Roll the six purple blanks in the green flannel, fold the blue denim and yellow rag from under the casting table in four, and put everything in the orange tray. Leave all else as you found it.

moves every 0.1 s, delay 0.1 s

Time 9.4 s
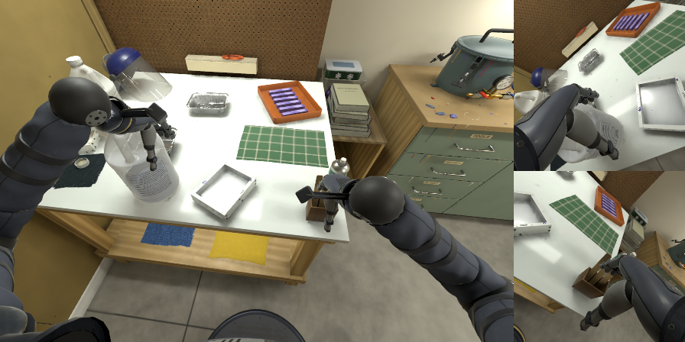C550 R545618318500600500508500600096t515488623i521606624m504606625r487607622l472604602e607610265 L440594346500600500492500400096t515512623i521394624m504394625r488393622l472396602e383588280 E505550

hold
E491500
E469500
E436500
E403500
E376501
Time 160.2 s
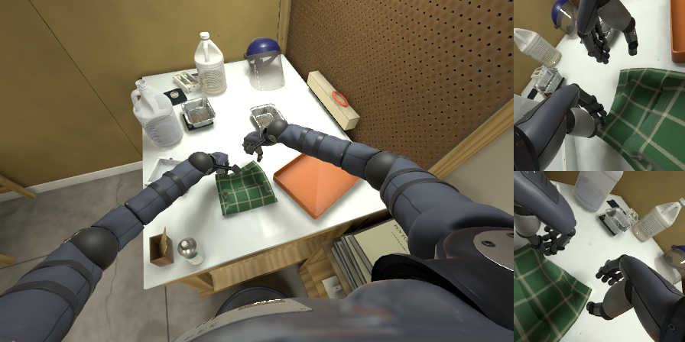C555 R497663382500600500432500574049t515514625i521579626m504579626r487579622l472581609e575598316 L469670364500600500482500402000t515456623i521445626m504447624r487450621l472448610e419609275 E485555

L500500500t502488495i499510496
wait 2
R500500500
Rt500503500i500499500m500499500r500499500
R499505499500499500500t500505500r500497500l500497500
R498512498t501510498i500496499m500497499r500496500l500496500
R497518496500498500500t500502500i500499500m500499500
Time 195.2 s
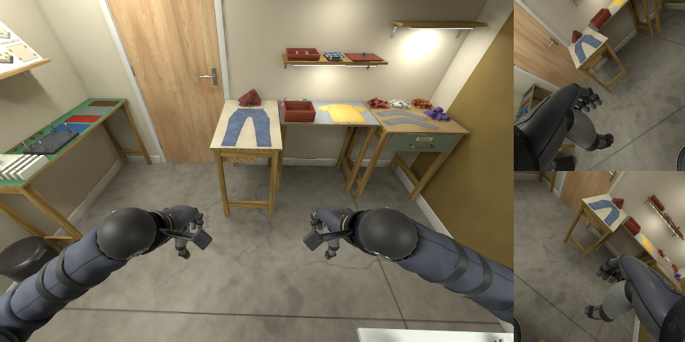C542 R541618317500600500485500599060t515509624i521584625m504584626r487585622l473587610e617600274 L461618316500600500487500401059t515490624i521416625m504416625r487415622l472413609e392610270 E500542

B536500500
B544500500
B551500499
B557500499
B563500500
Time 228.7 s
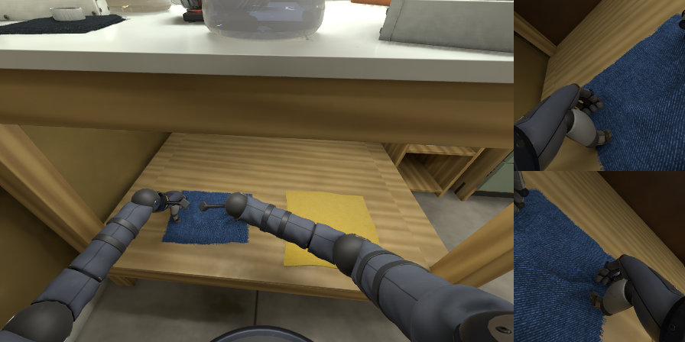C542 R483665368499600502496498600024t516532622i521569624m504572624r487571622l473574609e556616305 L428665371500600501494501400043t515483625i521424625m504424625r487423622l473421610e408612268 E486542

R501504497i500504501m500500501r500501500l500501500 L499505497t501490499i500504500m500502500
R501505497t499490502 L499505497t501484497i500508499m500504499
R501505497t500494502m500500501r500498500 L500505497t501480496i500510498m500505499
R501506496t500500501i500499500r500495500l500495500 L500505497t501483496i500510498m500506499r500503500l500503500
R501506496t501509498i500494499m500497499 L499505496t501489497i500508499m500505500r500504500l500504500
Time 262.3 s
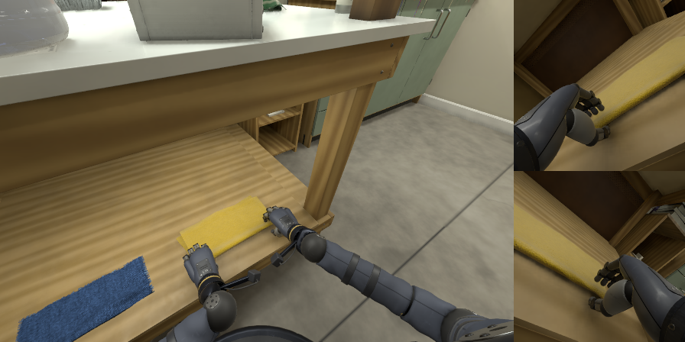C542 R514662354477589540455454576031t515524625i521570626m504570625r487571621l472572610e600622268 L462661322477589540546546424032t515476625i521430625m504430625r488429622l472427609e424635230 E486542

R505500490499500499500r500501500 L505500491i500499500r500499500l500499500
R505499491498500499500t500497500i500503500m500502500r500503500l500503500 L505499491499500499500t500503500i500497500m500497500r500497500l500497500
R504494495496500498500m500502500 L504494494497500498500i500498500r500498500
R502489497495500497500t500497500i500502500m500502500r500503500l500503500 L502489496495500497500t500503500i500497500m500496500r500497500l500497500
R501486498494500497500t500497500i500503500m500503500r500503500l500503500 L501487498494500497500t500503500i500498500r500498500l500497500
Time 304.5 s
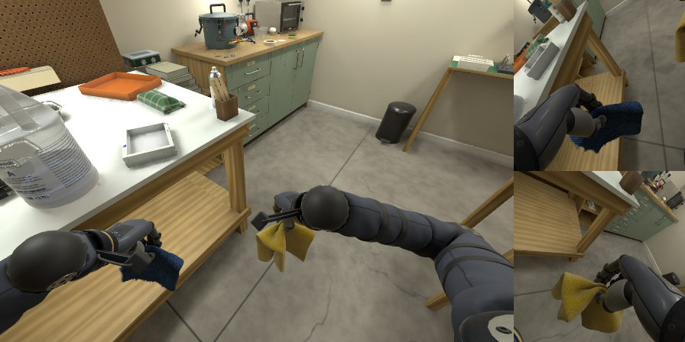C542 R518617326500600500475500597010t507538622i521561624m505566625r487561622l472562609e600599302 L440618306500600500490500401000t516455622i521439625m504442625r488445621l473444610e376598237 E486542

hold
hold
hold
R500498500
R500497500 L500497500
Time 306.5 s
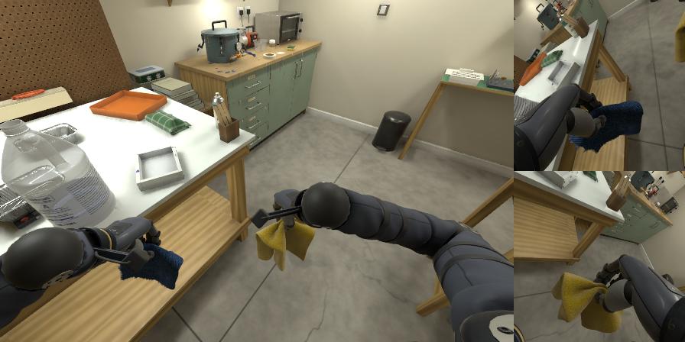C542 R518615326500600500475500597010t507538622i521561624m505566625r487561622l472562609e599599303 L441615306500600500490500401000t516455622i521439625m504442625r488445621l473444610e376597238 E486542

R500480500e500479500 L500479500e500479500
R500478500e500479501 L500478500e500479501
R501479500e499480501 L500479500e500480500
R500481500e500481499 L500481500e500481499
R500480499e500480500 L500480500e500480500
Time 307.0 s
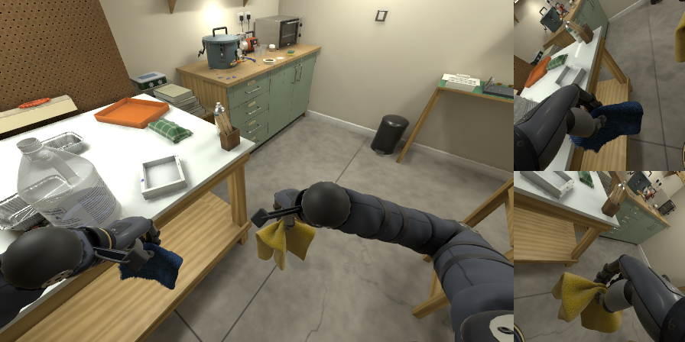C542 R518615326500600500475500597010t507538622i521561624m505566625r487561622l472562609e599599303 L440615306500600500490500401000t516455622i521439625m504442625r488445621l473444610e376597238 E486542

R500479499e499479501 L500479500e500480500
R500479500e499480500 L500480499e500480500
R500480500e500480500 L500480499e500480500
R500480500e500480500 L500480500e500480500
R500480500e500480500 L500480500e500480500
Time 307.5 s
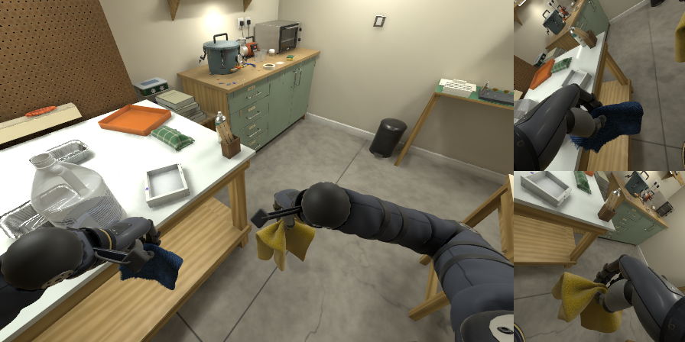C542 R518615326500600500475500597010t507538622i521561624m505566625r487561622l472562609e599599303 L440615306500600500490500401000t516455622i521439625m504442625r488445621l473444610e376597238 E486542

R500481500e500480499 L500481500e500480500
R500479500e500480500 L500479500e500479500
R500479500e500479500 L500479500e500479500
R500479500e500479500 L500479500e500479500
R501479500e500479500 L500479500e500479500
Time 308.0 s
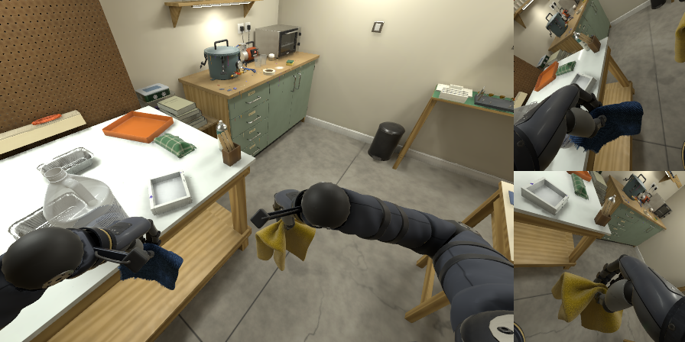C542 R518616326500600500475500597010t508538622i521561624m505566625r487561622l472562609e599599303 L440615306500600500490500401000t516455622i521439625m504442625r488445621l473444610e376597238 E486542

R501478500e499479500 L500479500e500479500
R500479500e499480500 L500479499e500479500
R500480499e499480500 L500480499e500480500
R500481499e500480500 L500481500e500481500
R500481500e500480500 L500481500e500481500
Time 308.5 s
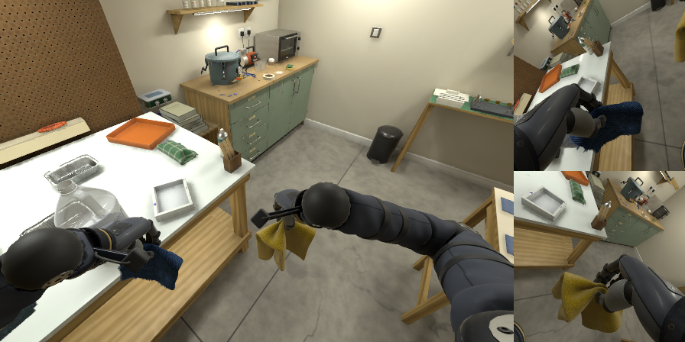C542 R518615325500600500475500597010t508538622i521561624m505566625r487561622l472562609e599599303 L440615306500600500490500401000t516455622i521439625m504442625r488445621l473444610e376597238 E486542

R500480500e499480500 L500480500e500480500
R500480500e499480500 L500480500e500480500
R500480500e499480500 L500480500e500480500
R500480500e499480500 L500480499e500480500
R500481500e500481499 L500481499e500480499
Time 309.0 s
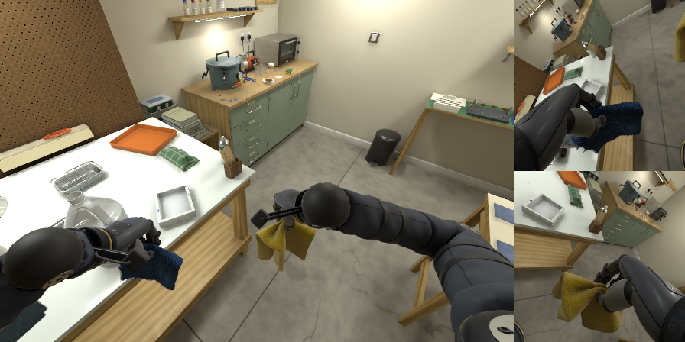C542 R518616326500600500475500597010t508538622i521561624m505566625r487561622l472562609e599599303 L440616306500600500490500401000t516455622i521439625m504442625r488445621l473444610e376597238 E486542

R500485500e501481498 L500485500e500481498
R500489500e501485498 L500489500e501485498
R501492500e500491499 L500493500e501491499
Re500496500 L500496500e500496500
hold
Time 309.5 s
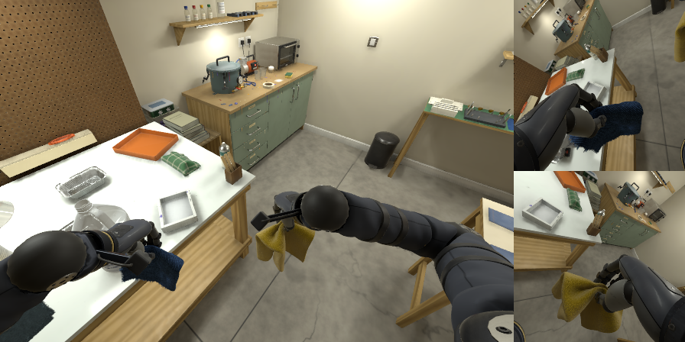C542 R518617326500600500475500597010t508538622i521561624m505566625r487561622l472562609e600599302 L440617306500600500490500401000t516455622i521439625m504442625r488445621l473444610e376598237 E486542

hold
hold
hold
hold
hold
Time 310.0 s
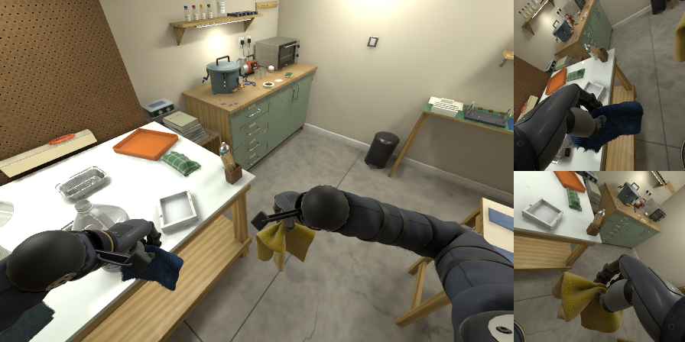C542 R518617326500600500475500597010t508538622i521561624m505566625r487561622l472562609e600599302 L440617306500600500490500401000t516455622i521439625m504442625r488445621l473444610e376597237 E486542

hold
hold
hold
hold
hold
hold
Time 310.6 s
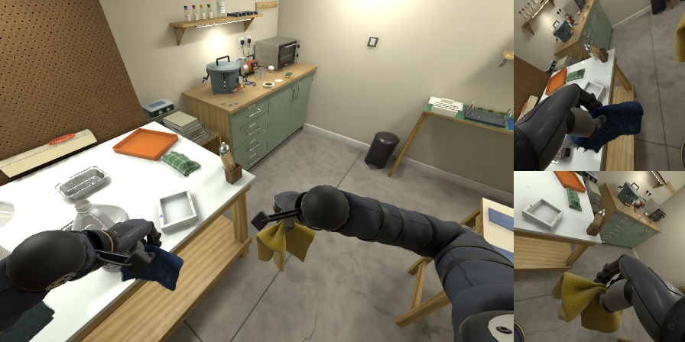C542 R518617326500600500475500597010t508538622i521561624m505566625r487561622l472562609e600599302 L440617306500600500490500401000t516455622i521439625m504442625r488445621l473444610e376597237 E486542

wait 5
B501500497
B504500489
B508500477
L501500502 B512500466
R501501502500501500500 B515499456
B518499447
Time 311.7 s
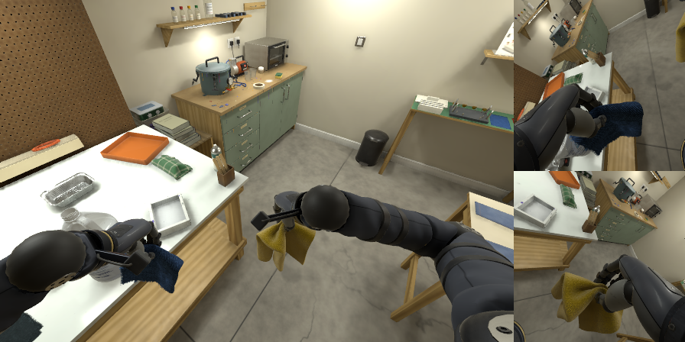C542 R518617326500600500475500597010t507538622i521561624m505566625r487561622l472562609e601599302 L441617306500600500490500401000t516455622i521439625m504442625r488445621l473444610e377597241 E486542

R502500500 B521499440
L502499500 B523499434
B525498427
B526498423
B528498421
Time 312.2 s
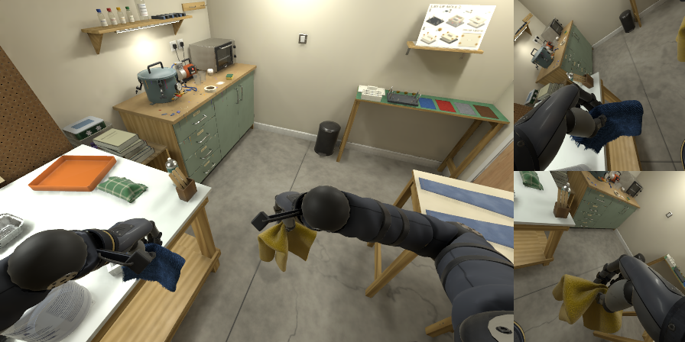C542 R518617326500600500476500597010t506538622i521561624m505566625r487561622l472562609e602599301 L441617306500600500490500401000t517455622i521439625m504442625r488445621l473444610e377598243 E486542

B528498421
B528498420
B527498422
B526498425
B525498429
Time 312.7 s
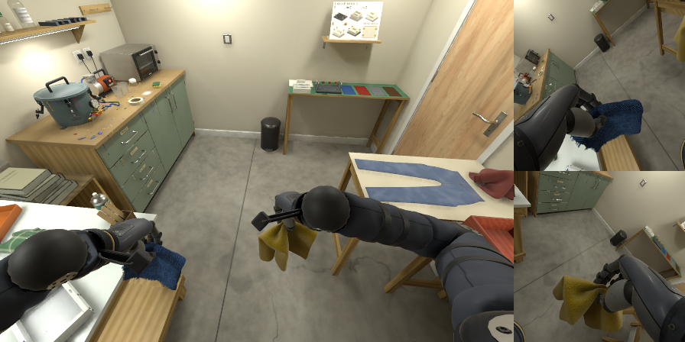C542 R518617325500600500475500597010t506538622i521560624m505566625r487562622l472562609e602599300 L441617306500600500490500401000t517455622i521439625m504442625r488445621l473444610e377598242 E486542

B523498435
B520498443
B517499452
B514499461
R499499498 L499500498 B510499470
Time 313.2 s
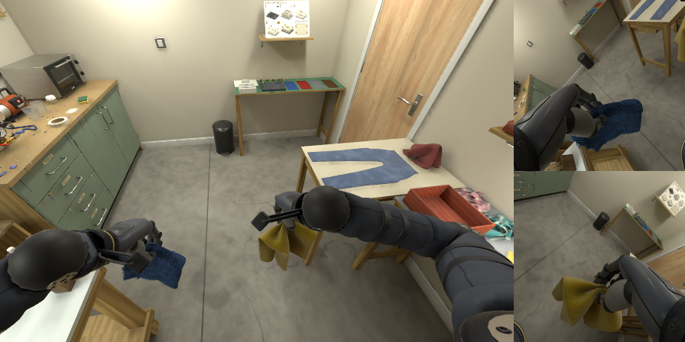C542 R518617325500600500475500597010t506538622i521560624m505566625r487562622l472562609e601599301 L441617306500600500490500401000t517455622i521439625m504442625r488445621l473444610e377598240 E486542

R499499499 L499500498 B507499479
R499499499
R499499499 L499499498 B504499498
B509499500
B518499500
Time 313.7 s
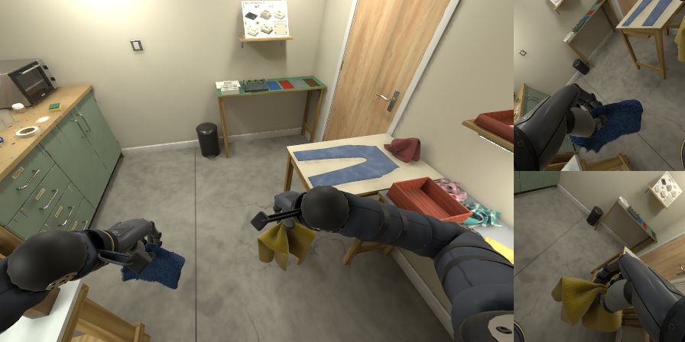C542 R518617326500600500475500597010t506538622i521560624m505565625r487562622l472562609e599599303 L440617306500600500490500401000t517455622i521439625m504442625r488445621l473444610e376597239 E486542

Lt500487494 B526499501
B534500503
B541500505
B547500504
B553500502
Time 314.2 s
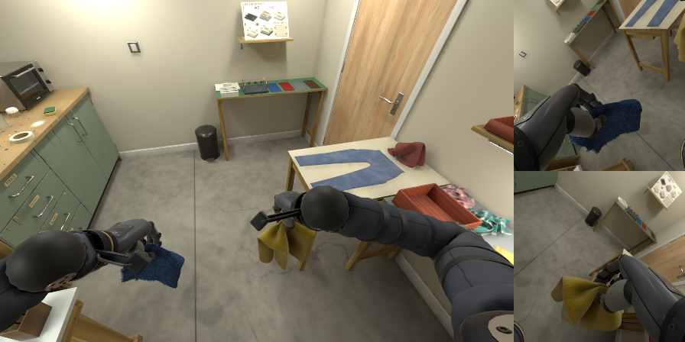C542 R518617326500600500475500597010t506538622i521560624m505565625r487562622l472562609e598599305 L440617306500600500490500401000t517455622i521439625m504442625r488445621l473444610e375597240 E486542

B559500502
B563500502
B567500502
B570500502
B572501502
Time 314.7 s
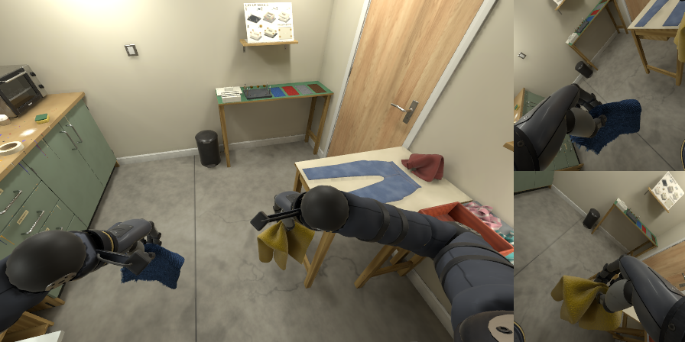C542 R518617326500600500475500597010t506538622i521560624m505565625r487562622l472562609e598599306 L440617306500600500490500401000t517455622i521439625m504442625r488445621l473444610e375597241 E486542

B572501502
B572501500
B571500499
B569500499
B566500500
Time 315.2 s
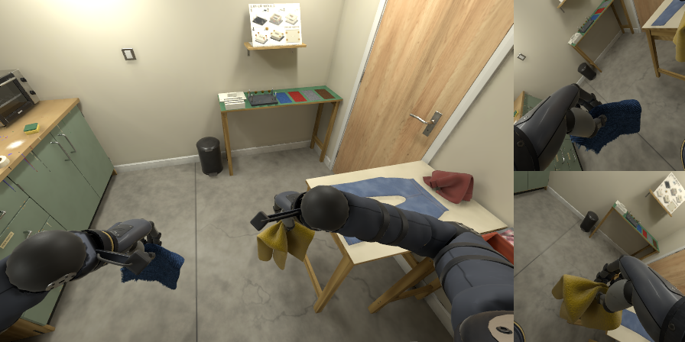C542 R518617326500600500475500597010t506538622i521560624m505565625r487562622l472562609e599599306 L441617306500600500490500401000t517455622i521439625m504442625r488445621l473444610e376597241 E486542

B562500500
B558500500
B552500500
B546500500
B540500500
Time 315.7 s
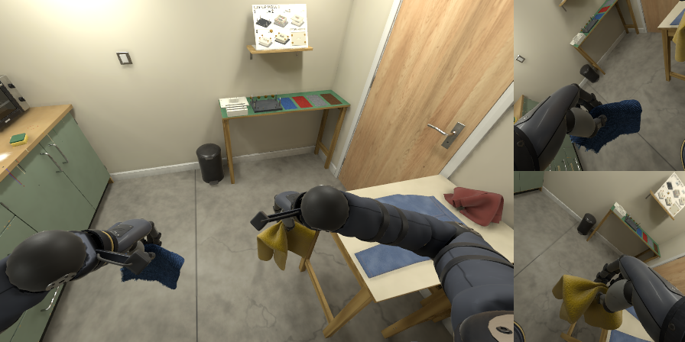C542 R518617325500600500475500597010t506538622i521560624m505565625r487562622l472562609e599599304 L441617306500600500490500401000t517455622i521439625m504442625r488445621l473444610e376597239 E486542

B533500500
B525500500
B516500500
B508500499
B503500501
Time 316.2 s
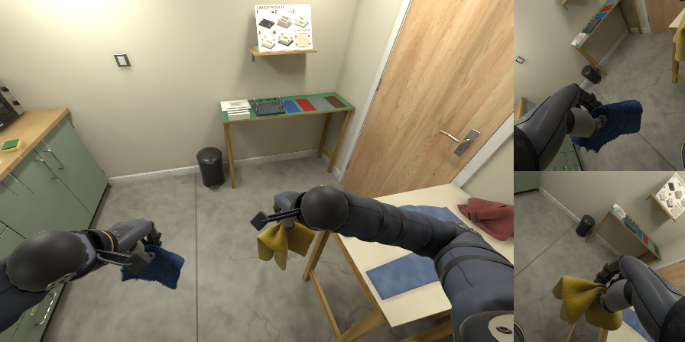C542 R518617325500600500475500597010t506538622i521560624m505565625r487562622l472562609e600599301 L441617305500600500490500401000t517455622i521439625m504442625r488445621l473444610e376597236 E486542

B504500505
B508501512
B513501520
B518501528
R498501503i500493498 B522501534
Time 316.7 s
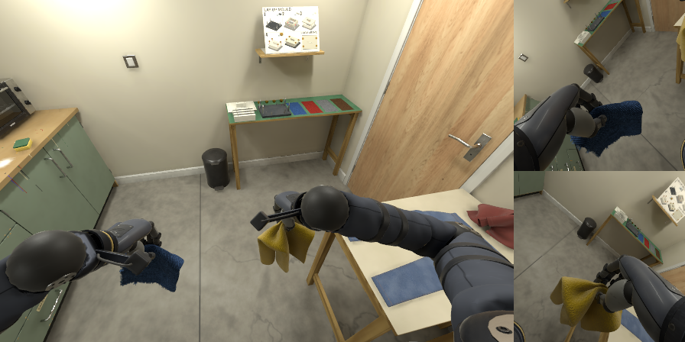C542 R518617326500600500476500597010t506538622i521560624m505565625r487561622l472562609e598599305 L440617306500600500490500401000t517455622i521439625m504442625r488445621l473444610e375597237 E486542

R498500501 L498500500 B526501541
B529502547
Rl500499500 B533502553
B536502557
B539503561
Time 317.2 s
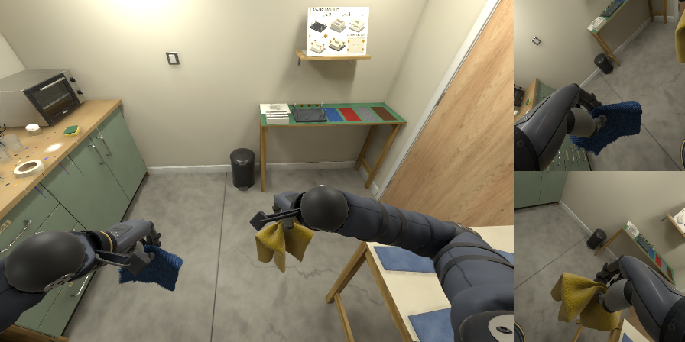C542 R518617326500600500476500597010t508538622i522561624m505565625r487561622l472561609e596599307 L440617306500600500490500401000t517455622i521439625m504442625r488445621l473444610e375597237 E486542

R499500501500499500500 B542503567
R498500500 L499500500500499500500 B545503570
B547504574
L499500500 B549504578
B551504579
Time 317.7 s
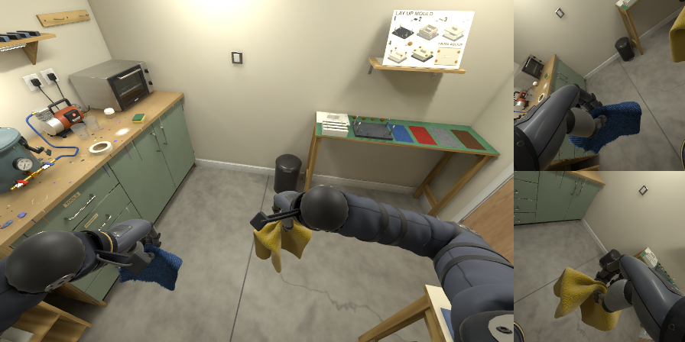C542 R517617326500600500475500597011t510537623i522562625m505565625r487560622l472561609e595599308 L440617306500600500491500400000t516455622i521439625m504442625r488445621l473444610e374597236 E486542

B552504581
B552505584
B553505585
Rt505518493 L498500498 B553505583
B553505583
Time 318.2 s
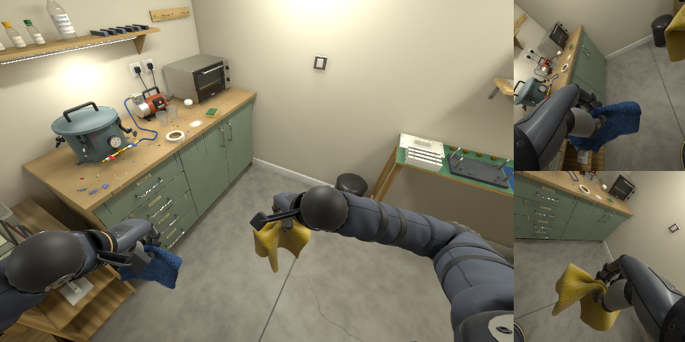C542 R517617326500600500475500597011t513537623i522562625m504565625r487560621l472561609e595599308 L440617306500600500491500400000t516455622i521439625m504442625r488445621l473444610e374597235 E486542

B553505582
B552505581
B550505579
Rr500499500 B548504576
B547504572
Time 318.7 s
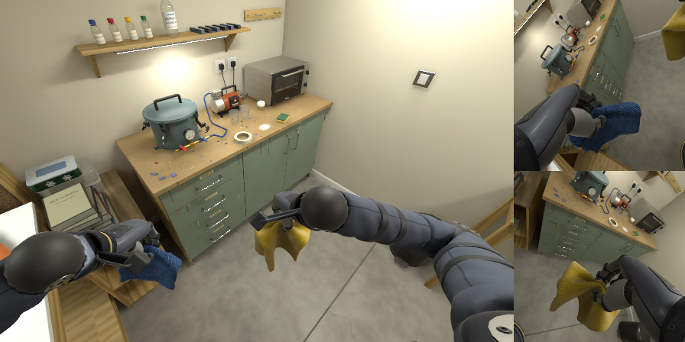C542 R517617325500600500475500597011t516538623i522563625m504564625r487560621l472561609e596599307 L440617305500600500491500400000t516455622i521439625m504442625r488445621l473444610e375597235 E486542

B544504569
Ri499489497 B542504565
B539503558
B536503553
L501499499 B532502548
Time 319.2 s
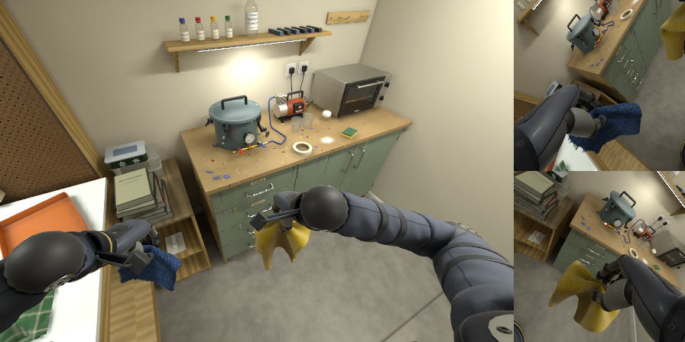C542 R518617326500600500475500597011t517538623i521564625m504564625r487559621l472561609e597599306 L440617305500600500491500400000t515455622i521439625m504442625r488445621l473444610e375597235 E486542

R501499498 L501499499 B529502541
Rm500495499 B525502534
B521501529
B516501522
B512501517
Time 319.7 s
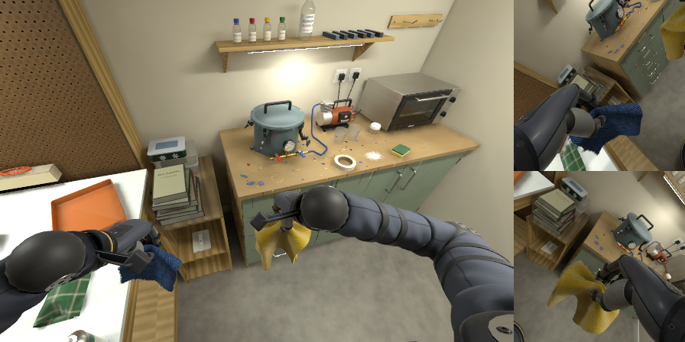C542 R518617325500600500475500597011t518538623i521564625m504563625r487559621l472561609e599599303 L440617306500600500491500400000t515455622i521439625m504442625r488445621l473444610e376597236 E486542

R502499498500500500500r500499500 L502499499500501500500 B509501512
B505501506
B505501502
B514501501
B529501501
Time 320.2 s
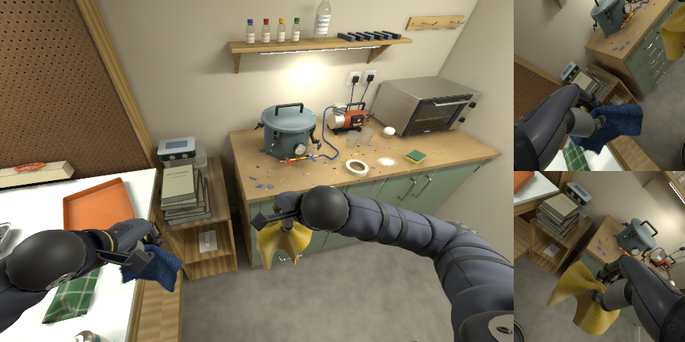C542 R518617326500600500475500597010t518538623i521564625m504563625r487558621l472561609e598599305 L440617306500600500490500401000t515455622i521439625m504442625r488445621l473444610e376597238 E486542

B542500495
B552500490
B559499490
B561499490
B558498491
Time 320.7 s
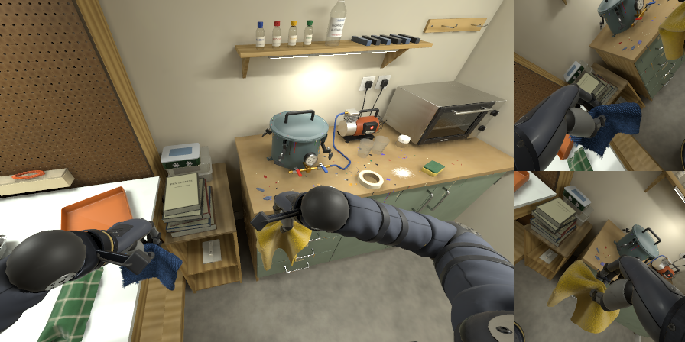C542 R518617325500600500475500597010t518538623i521564625m504563625r487558621l472561609e599599305 L441617306500600500490500401000t515455622i521439625m504442625r488445621l473444610e376597240 E486542

B552498493
B543498495
B531498497
B516498498
hold
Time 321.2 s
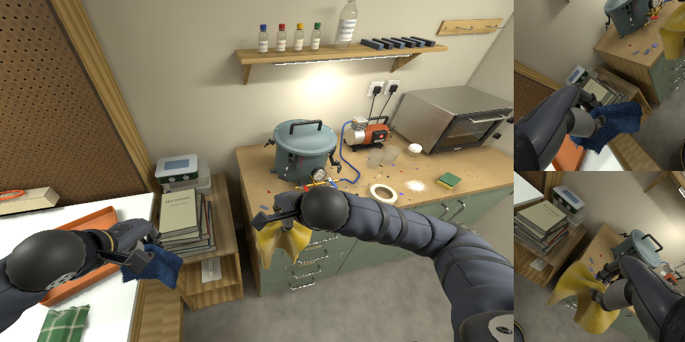C543 R518617325500600499475501597010t518538623i521564625m504563625r487558621l472561609e600599301 L441617305500600499490499401000t515455622i521439625m504442625r488445621l473444610e377597236 E486542

hold
hold
hold
hold
hold
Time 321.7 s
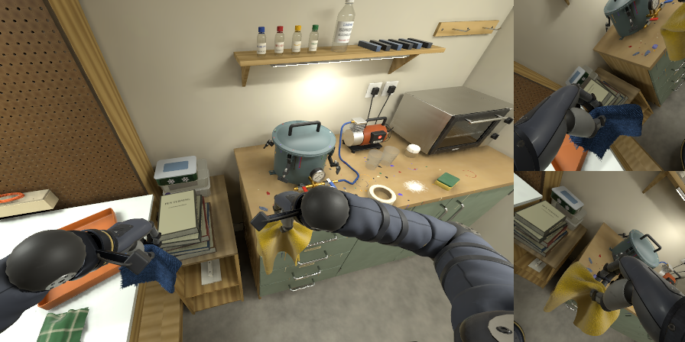C542 R518617326500600500475500597010t518538623i521564625m504563625r487558621l472561609e599599303 L440617306500600500490500401000t515455622i521439625m504442625r488445621l473444610e376597238 E486542

hold
R501499498
hold
B500500500
hold
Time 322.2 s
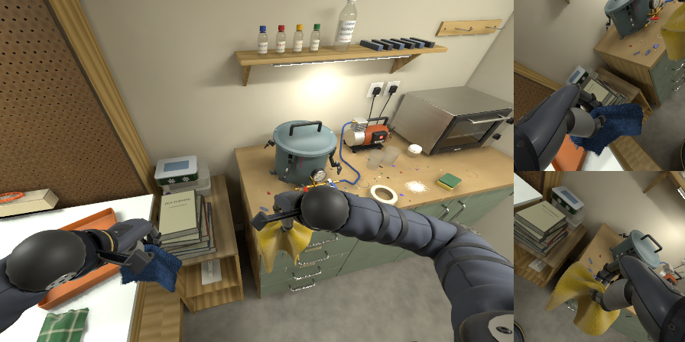C542 R518617326500600500475500597010t518538623i521564625m504563625r487558621l472561609e599599303 L440617306500600500490500401000t515455622i521439625m504442625r488445621l473444610e376597238 E486542

hold
hold
hold
hold
hold
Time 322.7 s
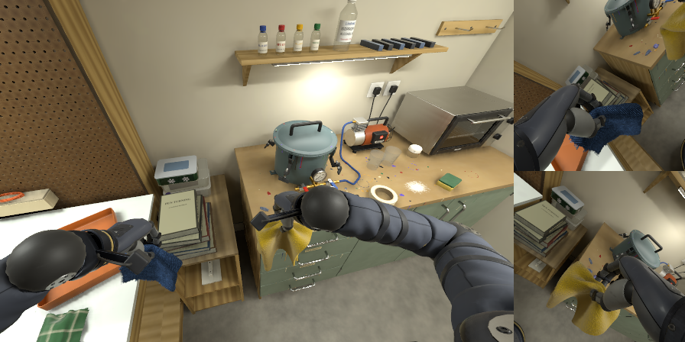C542 R518617326500600500475500597010t518538623i521564625m504563625r487558621l472561609e599599302 L440617306500600500490500401000t515455622i521439625m504442625r488445621l473444610e376597237 E486542

hold
hold
hold
hold
hold
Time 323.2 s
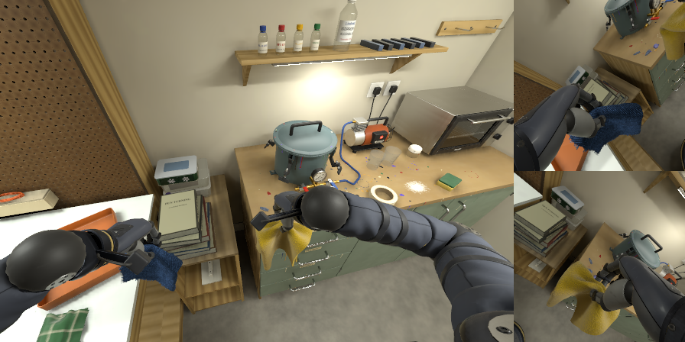C542 R518617326500600500475500597010t518538623i521564625m504563625r487558621l472561609e599599302 L440617306500600500490500401000t515455622i521439625m504442625r488445621l473444610e376597237 E486542

hold
hold
hold
hold
hold
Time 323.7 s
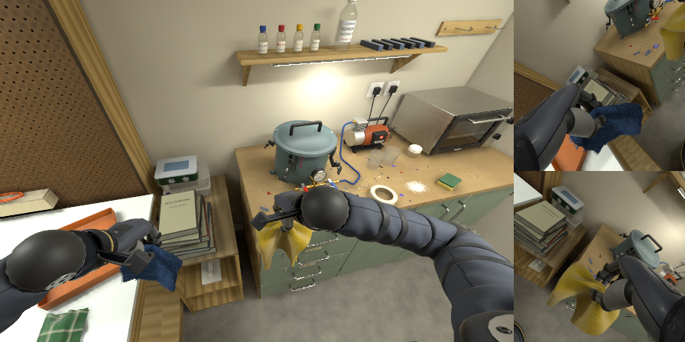C542 R518617326500600500475500597010t518538623i521564625m504563625r487558621l472561609e599599302 L440617306500600500490500401000t515455622i521439625m504442625r488445621l473444610e376597237 E486542

hold
hold
hold
hold
hold
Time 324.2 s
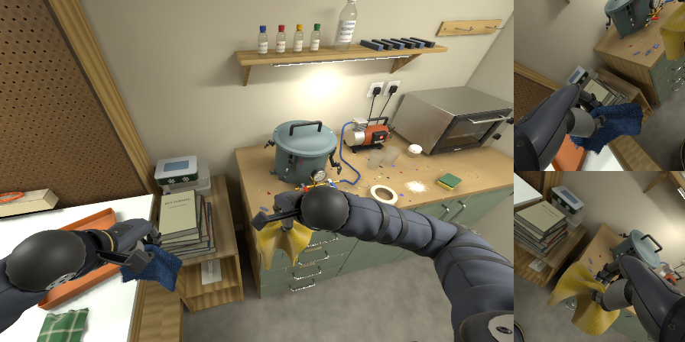C542 R518617326500600500475500597010t518538623i521564625m504563625r487558621l472561609e599599302 L440617306500600500490500401000t515455622i521439625m504442625r488445621l473444610e376597237 E486542

hold
hold
hold
B502500500
B510500502
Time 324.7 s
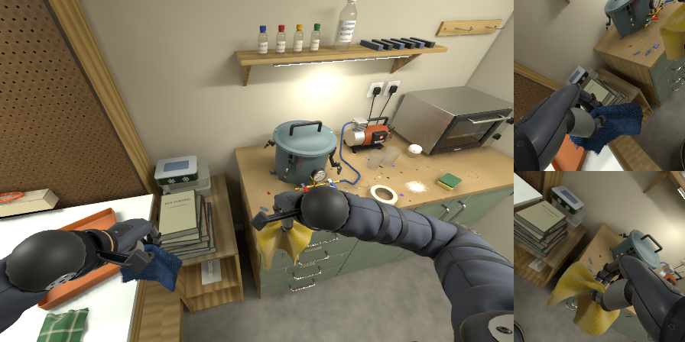C542 R518617326500600500475500597010t518538623i521564625m504563625r487558621l472561609e599599302 L440617306500600500490500401000t515455622i521439625m504442625r488445621l473444610e376597238 E486542

B522500505
B535500508
B546501512
B555501514
B561501513
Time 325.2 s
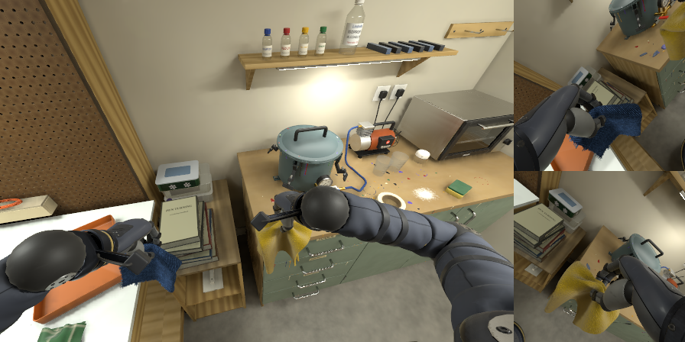C542 R518617326500600500475500597010t518538623i521564625m504563625r487558621l472561609e598599306 L440617306500600500490500401000t515455622i521439625m504442625r488445621l473444610e375597240 E486542

B564501512
B565501513
B564501512
B561501510
B554501509
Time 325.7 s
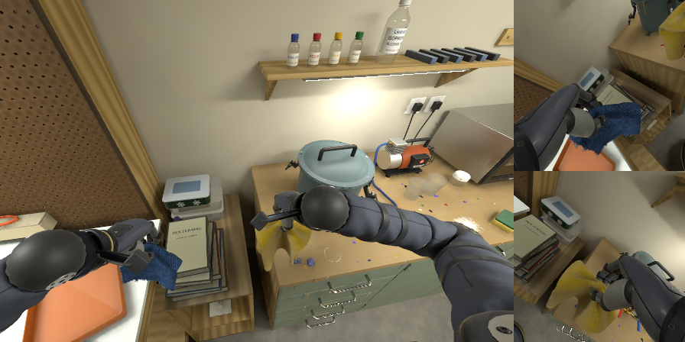C542 R518617326500600500475500597010t519538623i521564625m504563625r487558621l472561609e598599305 L440617306500600500490500401000t515455622i521439625m504442625r488445621l473444610e375597240 E486542

B546501508
B535501506
B523500503
B511500500
B503500503
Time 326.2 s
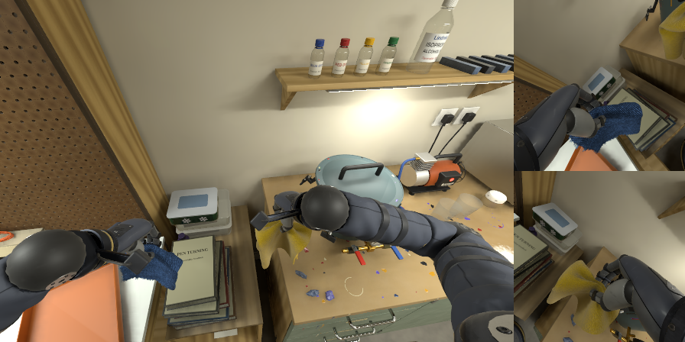C542 R518617325500600500475500597010t519538623i521564625m504563625r487558621l472561609e600599301 L441617305500600500490500401000t515455622i521439625m504442625r488445621l473444610e377597236 E486542

B499500509
B499500518
B500500527
R498500501 L498501501 B500500535
R498500501 B500500543
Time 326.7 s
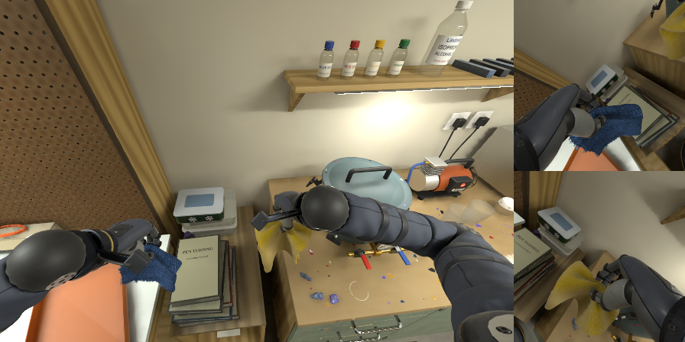C542 R518617326500600500475500597010t519538623i521564625m504562625r487558621l472561609e598599304 L440617306500600500490500401000t515455622i521440625m504442625r488445621l473444610e376597235 E486542

B500500550
L500499498 B500500556
B500500562
R499500500 Li499512496 B500500568
L499500500 B500500573
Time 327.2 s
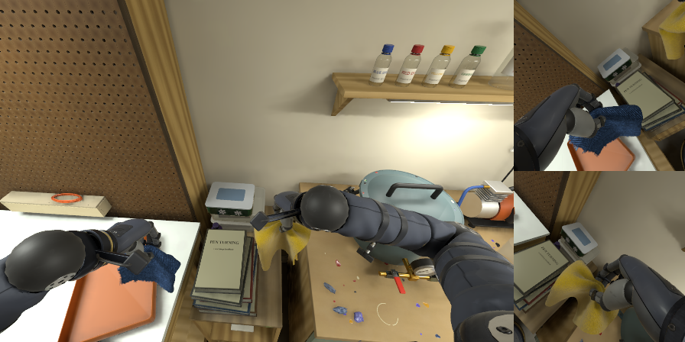C542 R518617326500600500475500597010t520538623i521564625m504562625r487558621l472561609e596599305 L440617306500600500490500401000t515455622i521440625m504442625r488445621l473444610e375597234 E486542

R499500500500499500500i500487496 B500500576
Rl500499500 Lm500504498r500501500 B500500579
B500500582
B500500584
B500500585
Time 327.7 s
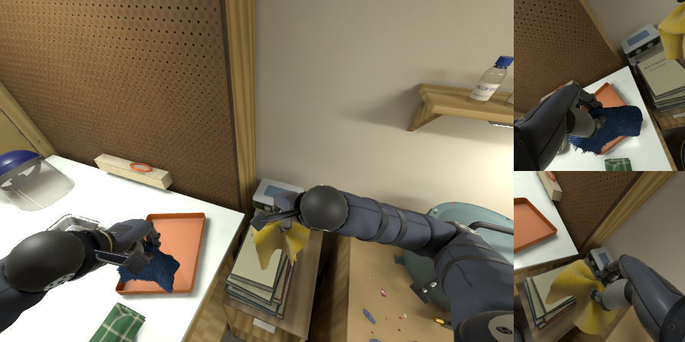C542 R517617326500600500475500597010t521539623i521564626m504562625r487558621l472560609e596599305 L440617306500600500490500401000t514455622i521440625m504442625r488446621l473444610e375597233 E486542

B500500584
B500500583
B500500581
B500500578
B501500575
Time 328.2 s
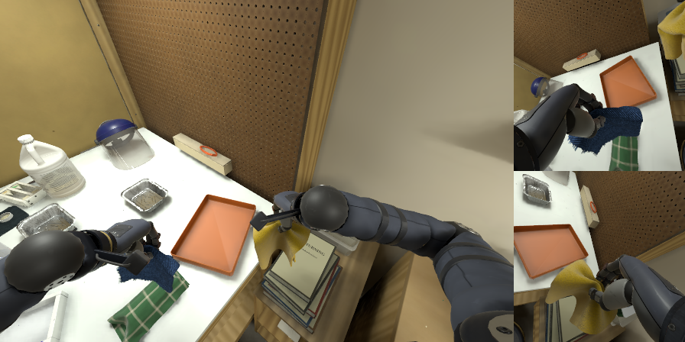C542 R518617326500600500475500597009t522539623i521564626m504561625r487558621l472560609e597599305 L440617306500600500490500401000t514455622i521440625m504442625r488446621l473444610e376597233 E486542

B501500570
B500500565
B499500559
B500500553
B500500545
